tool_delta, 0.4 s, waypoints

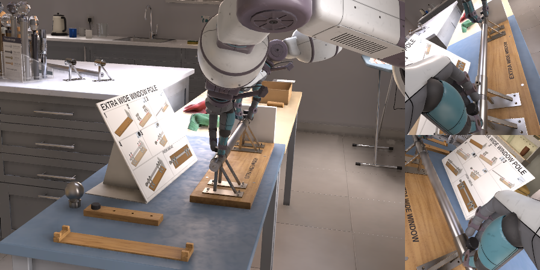R 162 389 1777, -6 100 -3, -87 -6 -49, 27, tips 22 34 153, 34 81 154, 9 81 155. L 60 389 1347, -1 100 6, 16 6 -99, 27, tips 21 -34 153, 34 -81 155, 9 -82 154. Base. Camera 533, 1 26 97, 100 -3 0

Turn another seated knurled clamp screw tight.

R499502499499505432499t500500500i500500500 L500500500500497455499t500500500m500500500 B500500500
